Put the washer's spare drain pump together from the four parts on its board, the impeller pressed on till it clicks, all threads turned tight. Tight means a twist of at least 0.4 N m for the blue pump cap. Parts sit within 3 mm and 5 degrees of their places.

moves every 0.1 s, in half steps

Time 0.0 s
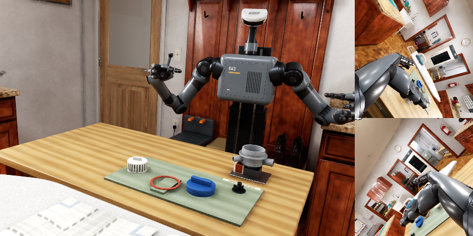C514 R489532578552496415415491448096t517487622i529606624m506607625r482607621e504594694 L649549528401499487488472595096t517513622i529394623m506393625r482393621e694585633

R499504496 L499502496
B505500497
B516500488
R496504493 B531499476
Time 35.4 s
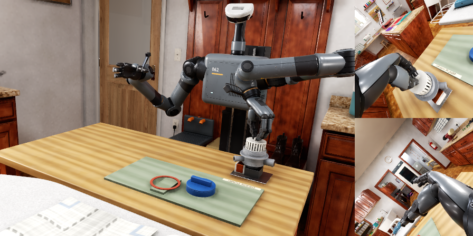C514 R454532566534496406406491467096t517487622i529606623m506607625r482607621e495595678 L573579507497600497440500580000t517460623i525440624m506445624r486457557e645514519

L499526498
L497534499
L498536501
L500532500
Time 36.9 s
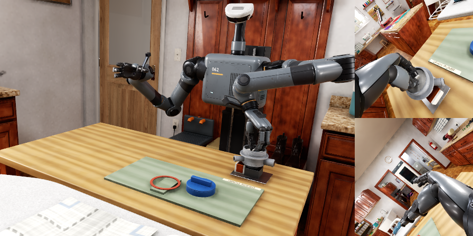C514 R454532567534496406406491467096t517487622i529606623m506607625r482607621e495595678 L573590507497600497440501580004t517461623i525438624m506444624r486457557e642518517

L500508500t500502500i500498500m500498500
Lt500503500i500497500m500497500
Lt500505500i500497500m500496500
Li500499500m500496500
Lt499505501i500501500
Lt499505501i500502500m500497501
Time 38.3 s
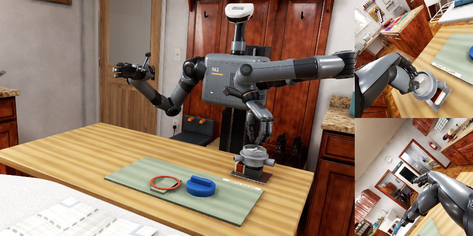C514 R454532566534496406406491467096t517487622i529606623m506607625r482607621e495595678 L573581507497600497440500580013t516468623i525439624m506438624r487460564e644515518

hold
hold
hold
Lt500505501i501493502m500497501r500500501
Lt500518503i502479504m500486503r500502513
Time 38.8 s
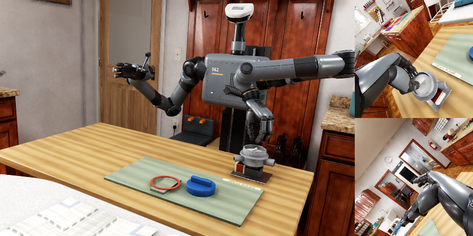C514 R454532566534496406406491467096t517487622i529606623m506607625r482607621e495595678 L573581507497600497440500580016t516469623i525436625m506437625r487460566e644515518

Lt500532501i503469502m500476503r500489539
Lt501535498i503466497m500465500r497454552
Lt501527496i502477496r495436538
Lm500480497r496448513
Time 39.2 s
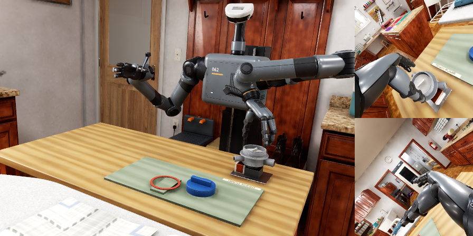C514 R454532566534496406406491467096t517487622i529606623m506607625r482607621e495595678 L573581507497600497440500580090t517507624i529397625m506402627r484420622e644515518

Lr498478499
Lr499491498
hold
hold
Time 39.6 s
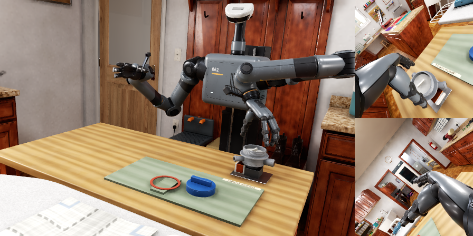C514 R454532566534496406406491467096t517487622i529606623m506607625r482607621e495595678 L573581507497600497440500580096t517512622i529396624m506393625r482394621e644515518

L491500496498502501500
L474494489496502505500r500499500e487490493
L454490481491504509500
L435488475488506513500
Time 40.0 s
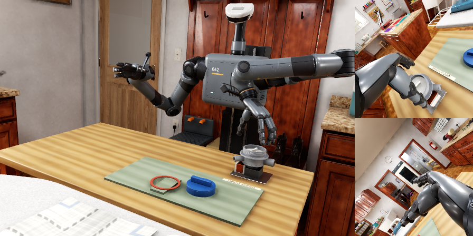C514 R454532566534496406406491467096t517487622i529606623m506607625r482607621e495595678 L567579504494600494441501581096t517512622i529396624m506393625r482393621e641514517

L421488468487508514500
L413490466485508514500
L410496465485508514500
L409502463484508513500
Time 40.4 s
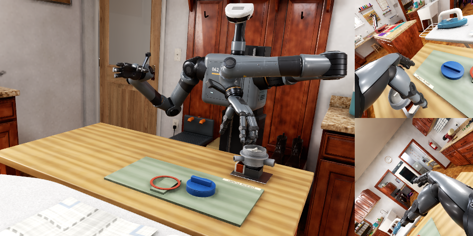C514 R454532566534496406406491467096t517487622i529606623m506607625r482607621e495595678 L548577497483597485446504584096t517512622i529396624m506393625r482393621e628516511

L409508463484508513500
L411514462486508512500
L411518462486508512500
L411522462487508509500
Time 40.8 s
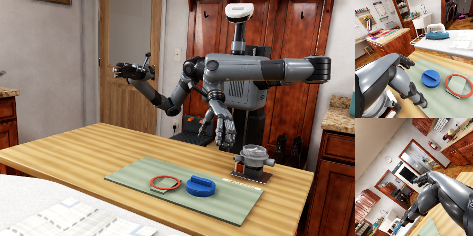C514 R454532566534496406406491467096t517487622i529606623m506607625r482607621e495595678 L528579488474594476450509586096t517512622i529396624m506393625r482393621e614520508

L409526463487508509500
L411528462488508508500
L419530465490508507500
L429530471492508506500
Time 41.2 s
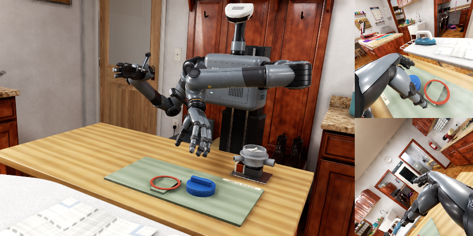C514 R454532566534496406406491467096t517487622i529606623m506607625r482607621e495595678 L509585480468590470455513588096t517512622i529396624m506393625r482393621e599526508

L443526477491506505500
L460520482
L478514489496502502500
hold
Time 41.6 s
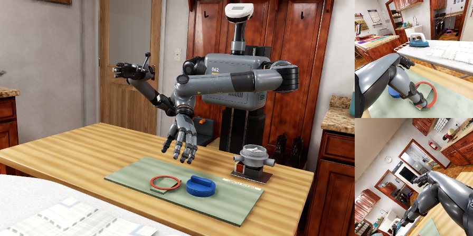C514 R454532566534496406406491467096t517487622i529606623m506607625r482607621e495595678 L499589476466588468457516589096t517512622i529396624m506393625r482393621e591529510

L500504500
hold
hold
hold
hold
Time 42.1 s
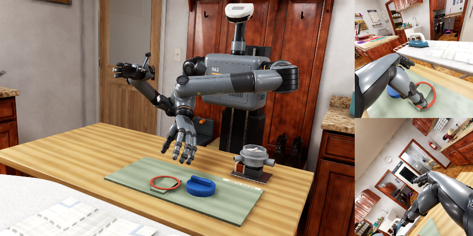C514 R454532566534496406406491467096t517487622i529606623m506607625r482607621e495595678 L499589476465588468457516589096t517512622i529396624m506393625r482393621e591529510

hold
hold
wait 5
L499504498504500495500
L496506497509500491500
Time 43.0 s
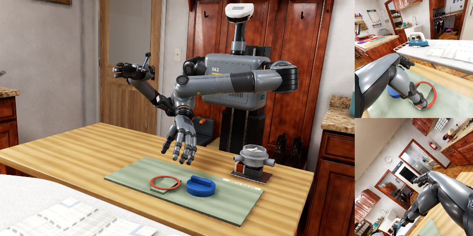C514 R454532566534496406406491467096t517487622i529606623m506607625r482607621e495595678 L499589476467589470458515589096t517512622i529396624m506393625r482393621e590529510

L492510497513500486500
L490514494515500481500
L489520492518500477500
L489524492521500476500
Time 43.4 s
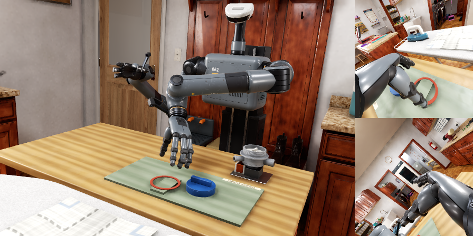C514 R454532566534496406406491467096t517487622i529606623m506607625r482607621e495595678 L498593475481596481459510591096t517512622i529396624m506393625r482393621e584530512

L489528492521500476500
L489534492519498477500
L490540494515500481500
L493542495511500486500
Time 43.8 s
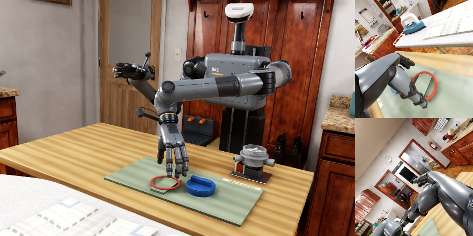C514 R454532566534496406406491467096t517487622i529606623m506607625r482607621e495595678 L496601474498600495460504592096t517512622i529396624m506393625r482393621e574534516

L496536497507500492500
L497526499504500495500
L500522500
L500520500
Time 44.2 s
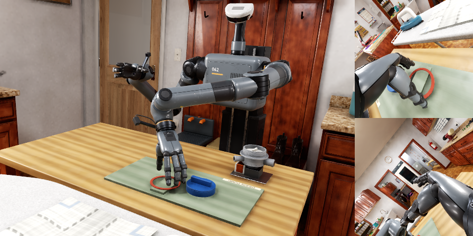C514 R454532566534496406406491467096t517487622i529606623m506607625r482607621e495595678 L496606474501600498460502592096t517512622i529396624m506393625r482393621e570537519

hold
L499504498500500500500
hold
L500502500
hold
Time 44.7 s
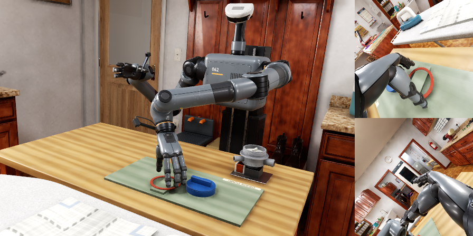C514 R454532566534496406406491467096t517487622i529606623m506607625r482607621e495595678 L496607474501600498460502592096t517512622i529396624m506393625r482393621e569538520

hold
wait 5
L500510500
L500518500
L500520500
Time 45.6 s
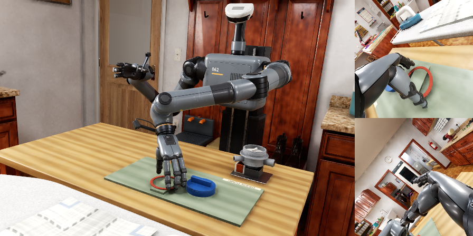C514 R454532566534496406406491467096t517487622i529606623m506607625r482607621e495595678 L496609474501600498460502592096t517512622i529396624m506393625r482393621e569539520

L500516500
L500514500
L500512500
L500512500
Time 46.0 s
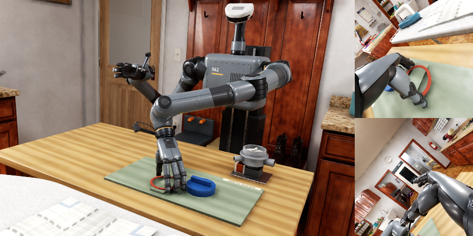C514 R454532566534496406406491467096t517487622i529606623m506607625r482607621e495595678 L496612474501600498460502592096t517512622i529396624m506393625r482393621e568540521

L500512500
hold
L500508500
Li500498499
Lt500501500m500501500
Li500497499
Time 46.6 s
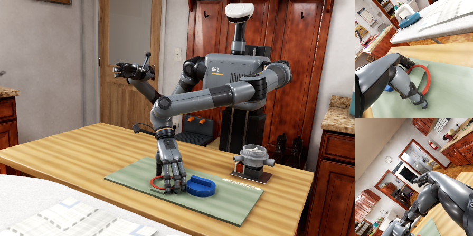C514 R454532567534496406406491467096t517487622i529606623m506607625r482607621e495595678 L496612474501600497460503592096t517513622i529396624m506393624r482393621e568540521

hold
L500504500i500496499
L500502500i500499500
L500500500
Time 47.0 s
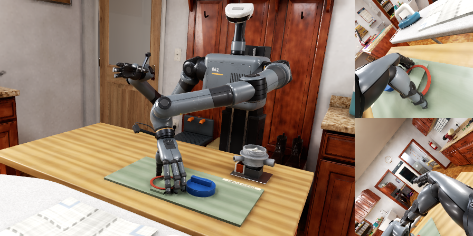C514 R454532566534496406406491467096t517487622i529606623m506607625r482607621e495595678 L496612474501600498460503592096t517513622i529394623m506393624r482393621e568540521

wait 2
Lt500499500i500503501m500501500r500501500
Lt500495501i499509501m500505500r500505500
Lt500495502i499509501m500505500
Lt500491501i500502500m500505500r500505500
